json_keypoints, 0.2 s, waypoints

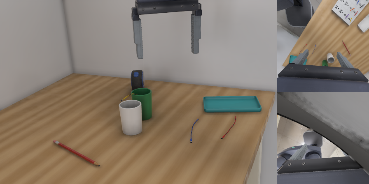R 334 -271 1176, 0 0 -100, 0 -100 0, 110. L 369 432 1097, -2 1 -100, 6 100 1, 98. Camera -281 588 1270, 92 -13 -36, -17 -98 -8
{"right": {"points": [334.7, -270.6, 1296.4, 334.4, -205.8, 1176.3, 334.4, -335.8, 1176.5]}, "left": {"points": [370.9, 430.7, 1216.7, 372.5, 491.1, 1097.5, 365.2, 373.7, 1096.0]}}

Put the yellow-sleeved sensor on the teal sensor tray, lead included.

{"right": {"points": [334.9, -270.5, 1296.4, 334.7, -205.7, 1176.3, 334.7, -335.7, 1176.5]}, "left": {"points": [396.1, 433.0, 1207.9, 398.7, 475.3, 1089.1, 383.7, 399.2, 1087.0]}}
